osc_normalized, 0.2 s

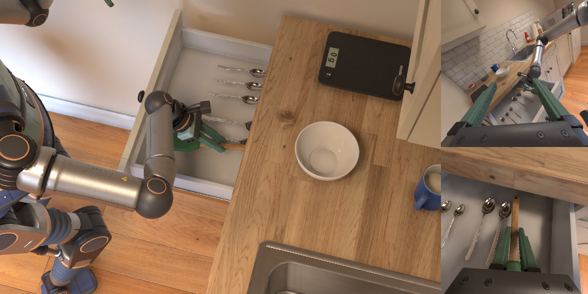R 523 -264 65, 52 -37 -77, -58 -82 1, 16. L 449 57 384, 14 -97 -21, -93 -5 -37, 80. Camera 82 -1012 1740, 23 39 -89, 86 -50 0

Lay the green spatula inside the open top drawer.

[-0.054, -0.085, -0.156, -0.044, -0.054, -0.127, 0.99, 0.000, 0.000, 0.000, 0.000, 0.000, 0.000, -1.00]
